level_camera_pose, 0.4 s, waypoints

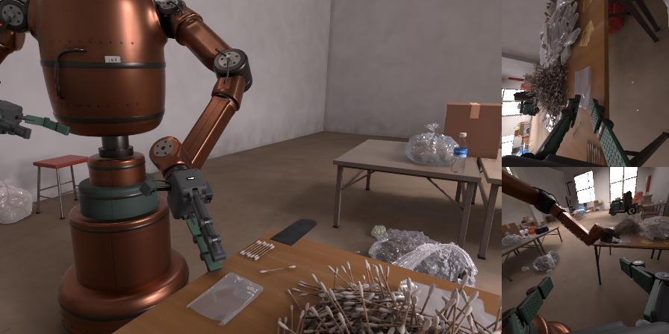R -529 121 874, 94 32 -11, -9 -8 -99, 138. L -66 302 556, 44 55 -71, -29 84 46, 24. Camera 940, 0 23 97, 100 -1 0
R368530468594532489491492401138 L483575389544555429471584546024

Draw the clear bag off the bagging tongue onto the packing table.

R368530469 L475563402544555429471584547060
